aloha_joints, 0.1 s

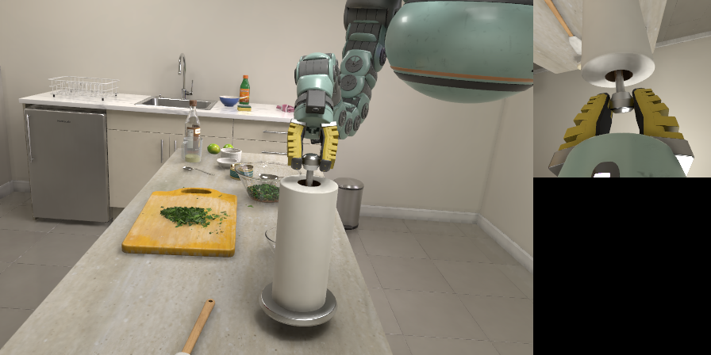R joints -104 9 1 31 22 -36 -13, 49 423 317, -48 52 -71, -74 -67 1, 27. Torso joints 859. Camera -409 993 504, 67 -68 -29, -70 -71 7
[-1.819, 0.151, 0.012, 0.539, 0.381, -0.621, -0.229, 0.31, 0.859]

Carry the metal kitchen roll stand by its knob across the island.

[-1.827, 0.144, 0.006, 0.537, 0.421, -0.619, -0.285, 0.07, 0.859]
